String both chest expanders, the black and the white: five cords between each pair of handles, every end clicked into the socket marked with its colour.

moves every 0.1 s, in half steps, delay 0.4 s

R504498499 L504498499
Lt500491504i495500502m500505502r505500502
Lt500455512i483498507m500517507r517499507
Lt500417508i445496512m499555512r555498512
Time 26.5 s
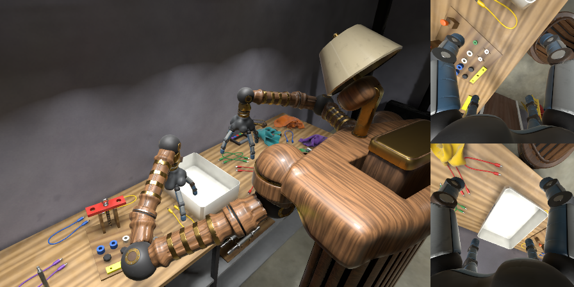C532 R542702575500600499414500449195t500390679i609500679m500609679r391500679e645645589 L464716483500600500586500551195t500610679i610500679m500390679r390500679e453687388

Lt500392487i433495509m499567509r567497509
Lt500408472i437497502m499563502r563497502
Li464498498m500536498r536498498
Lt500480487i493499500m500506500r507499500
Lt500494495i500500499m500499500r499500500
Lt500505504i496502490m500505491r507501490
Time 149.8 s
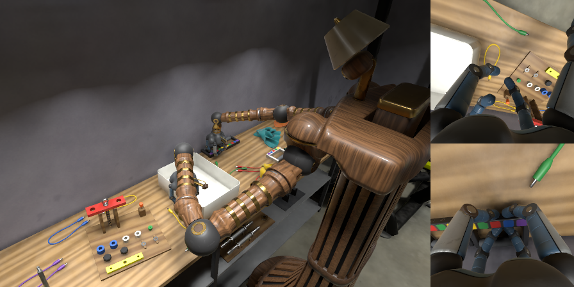C532 R514782672501600506401500514022t500477675i521492674m497519675r482508674e608682634 L475737503500600500530500405162t500647655i520500678m500466632r480500679e499674401

Rt500507496i490506495m504491495r507496496
Rt500499500i501500500m500501500r499500500
Rt500499500i501500500r499500500
Rt500499499i501500500m501502500r499500500
Rt500499499i502501500m502502500r498499500
Rt500495500i507503501m502509501r492498501
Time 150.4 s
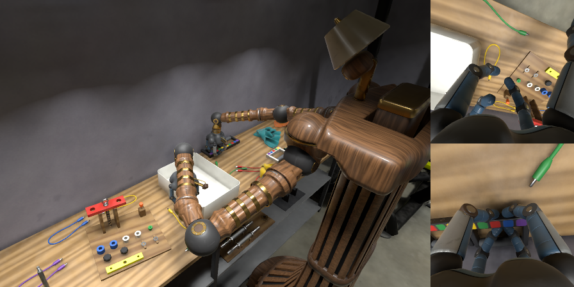C532 R514782672501600507401500515024t500476676i521492675m496519675r481508674e608682634 L475737503500600500530500405162t500647655i520500678m500466632r480500679e499674401

Rt500487502i516505503m503516503r484495503
Rt500485502i519506503m502515503r485494503
Rt500489502i517507503m502511502r489495503
Rt500498501i512507502m501505501r494497502
Rt500502501i509508503m501503501
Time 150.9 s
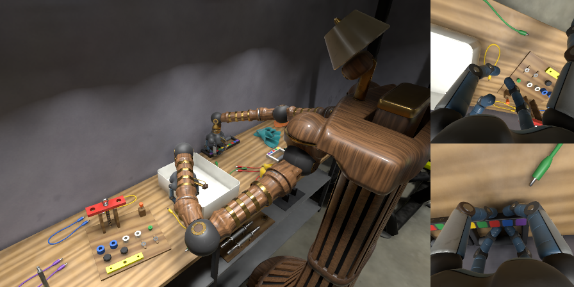C532 R513782672501600507401500514035t500470676i526491675m497525675r475507675e608682634 L475737503500600500530500405162t500647655i520500678m500466632r480500679e499674401

Rr498499501
Ri505505503
hold
Ri503503502 L502500502
R502492500i503503502 L497506508500496500500
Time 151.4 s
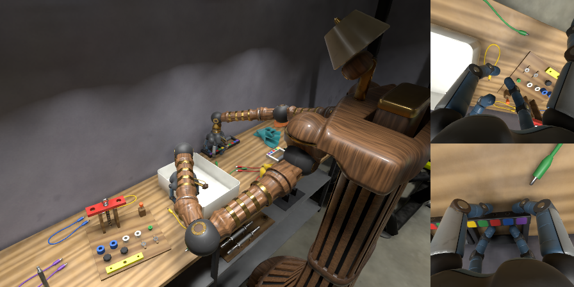C532 R514781673500600507401499514060t500460679i543501678m500539678r461501679e608681634 L475737503500600500530500405162t500647655i520500678m500466632r480500679e499674401

R504476497i503502502 L488516518500492500500
R509452493i499500501e515476522 L476530532500488502500
R518430483i496498499e527468534 L466544545500484502500
R532416473i495497498e547466544 L458556559500480502500
R545414461i496497498 L451562566500476502500
R550410454 L447566568500474502500
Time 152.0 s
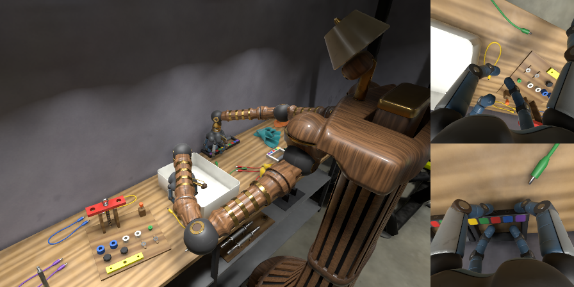C532 R514778672500600507401499514060t500460679i546504681m500539679r461500679e609680635 L473740505501600500534500406162t500647655i520500678m500466632r480500679e498675404

R551406450 L446570571502474502500
R549402450e543460530 L451564566503476504500e480530582
R551404450i499500500e538456525 L456554557501478504500e482520571
R551402450e535460521 L470538541501484504500
R551402450e531462518 L481522525503490504500
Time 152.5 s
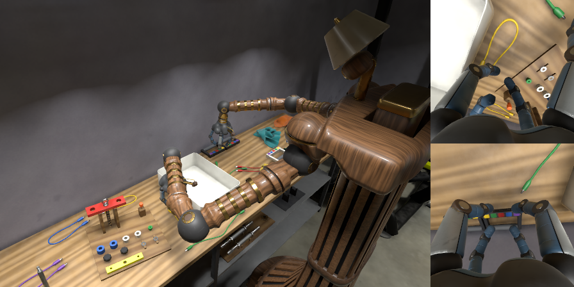C532 R523754663499600509401498514060t500460679i541500679m500539679r461500679e626672648 L459757523501600500554499416162t500647655i520500678m500466632r480500679e492685421

R551402448e524460515 L494508511
R551404450e524462513
R551404450e522460511 L502498500
R551404450e520458509 L502498500500500502500
R552404452e517458508
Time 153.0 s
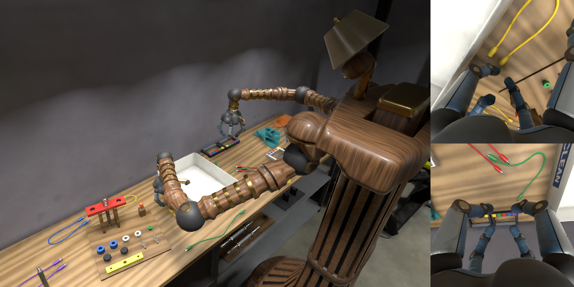C532 R536728649499600509401498514060t500460679i540500679m500539679r461500679e640661656 L450769534501600500566499425162t500647655i520500678m500466632r480500679e488690437

R551404450e515454506
R551402450
R551402450 L502498500
R551404450
R549404450e506448499
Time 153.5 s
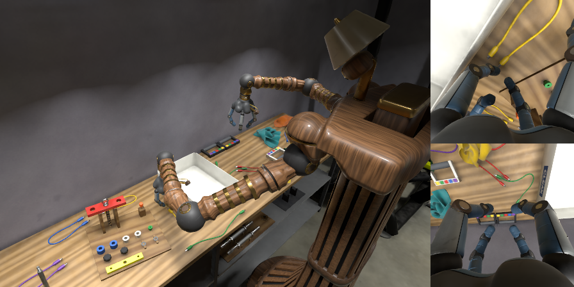C532 R550701636499600508401498514060t500460679i540500679m500539679r461500679e649649660 L450769535500600500566500425162t500647655i520500678m500466632r480500679e488691437

R546414455e514420496
R541426462e525400492
R530446473e523412489
R520464483e513444490
R511482492e505476495
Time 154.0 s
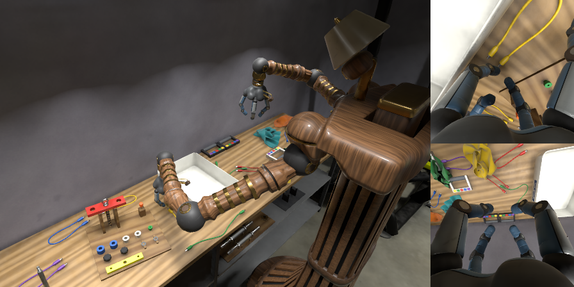C532 R563675622499600508401498514060t500460679i540500679m500539679r461500679e653635660 L450769535500600500566500425162t500647655i520500678m500466632r480500679e488691437

R506494497
hold
hold
R504498499
hold
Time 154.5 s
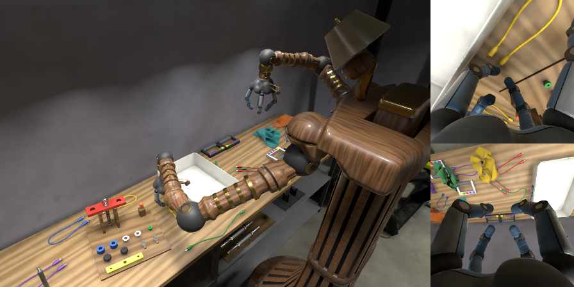C532 R568665617500600508401499514060t500460679i540500679m500539679r461500679e659616658 L450769534500600500566500425162t500647655i520500678m500466632r480500679e488691437

hold
hold
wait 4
L510506497500498500500
R504500501 L517516491500494500500
L523528489500492500500
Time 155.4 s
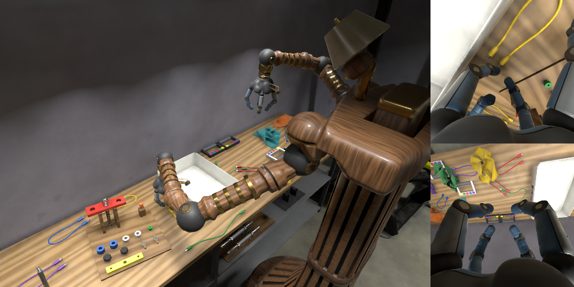C532 R568665617500600507401499514060t500460679i540500679m500539679r461500679e659616658 L450770535500600500566500425162t500647655i520500678m500466632r480500679e488691437

L524534486500492500500
R504498499 L519536489500494500500
L509532495498496500500
L504524499
L504518501
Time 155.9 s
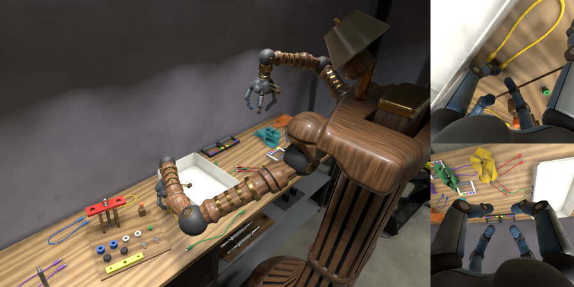C532 R568665617500600507401499514060t500460679i540500679m500539679r461500679e659616658 L453774533500600500569500428162t500647655i520500678m500466632r480500679e490694436

L504510499
hold
Li500501501
Lr499501500
Li492501499r508501499
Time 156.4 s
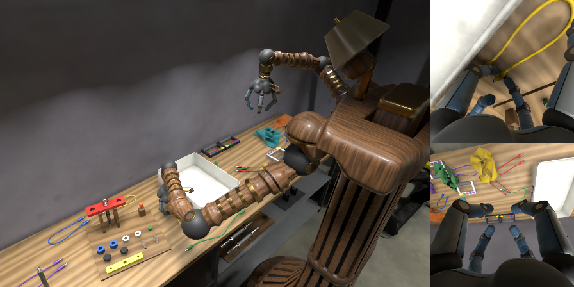C532 R568665617500600507401499514060t500460679i540500679m500539679r461500679e659616658 L454782532500600499571500430162t500647655i520500678m500466632r480500679e493698436

Li488501495r513501495
Li490501496
Li495501498r505500497
Lr504500498
Li496501498r503500498
Li497501499
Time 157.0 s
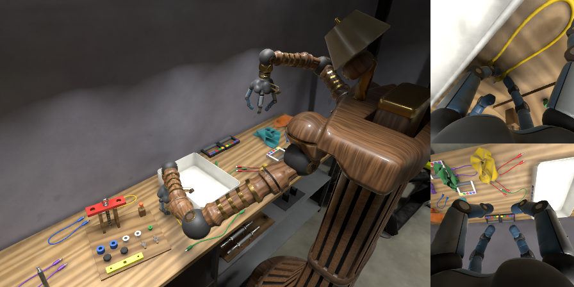C532 R568665617500600507401499514060t500460679i540500679m500539679r461500679e659616658 L455782532500600499571500430162t500647655i515500678m500466632r485500678e493699436

Lr503500499
Li498501500
Li499501500r502500499
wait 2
L502500498
L502496498e494492503
Lr504500498
Li496501498r506500497
Li494500497r508500497
Li492500497r508501496
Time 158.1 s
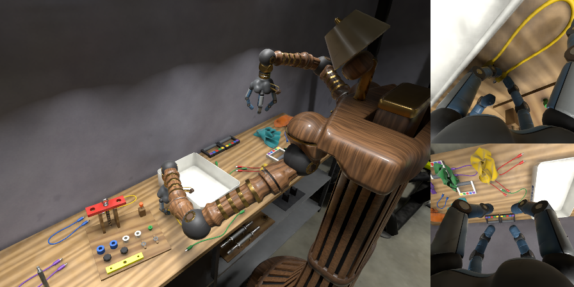C532 R568665617500600507401499514060t500460679i540500679m500539679r461500679e659616658 L455782532500600500571500430162t500647655i514500678m500466632r484500678e493699436

L502496500i490500496r509501496
L504486499
L507470495
L511444492
L513418490e487468484
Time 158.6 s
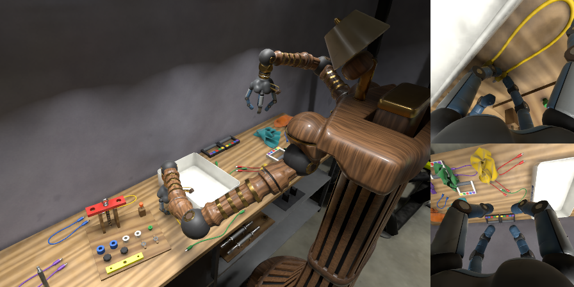C532 R568665617500600507401499514060t500460679i540500679m500539679r461500679e659616658 L455782531500600500571500430162t500647655i515501679m500466632r486500678e493698435

L513394490e482454485
L511378492e478448489
L509368495e475442496
L509366495500500498500e475440498
L509366495e476440502
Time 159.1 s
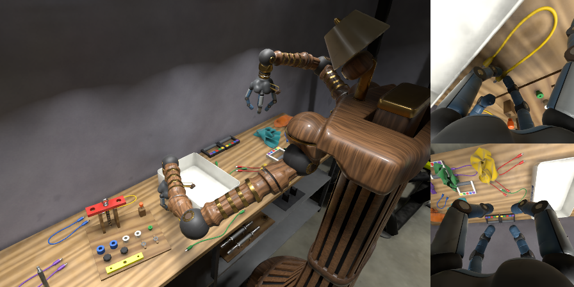C532 R568665617501600507401499514060t500460679i540500679m500539679r461500679e659616658 L456770530500600500571500430162t500647655i514501679m500466632r485501678e491693432

L509366495e477438505
L509366495e477434507
L509366495e477430509
L509366495e478430515
L509366495e480428517
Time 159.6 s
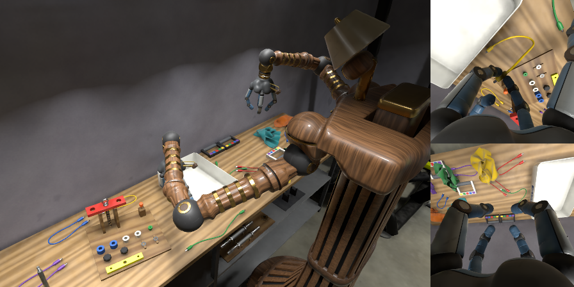C532 R568665617501600507401499514060t500460679i540500679m500539679r461500679e659616658 L458735528499600500571501430162t500647655i514501679m500466632r485501678e486678428

L509366495e483426519
L510368497e485420518
L508370499
Re496502501 L506372499e491418522
L506386499e501388508
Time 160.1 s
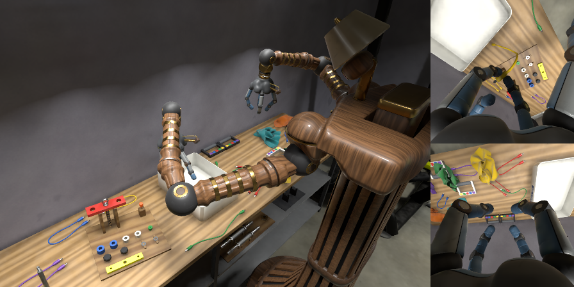C532 R568665617501600507401499514060t500460679i540500679m500539679r461500679e659616658 L460698526499600500571500430162t500647655i514501679m500466632r485501678e481659428

L506404499e513370494
L504432499e517394493
L502458500e516426496
L502480500e508462501
hold
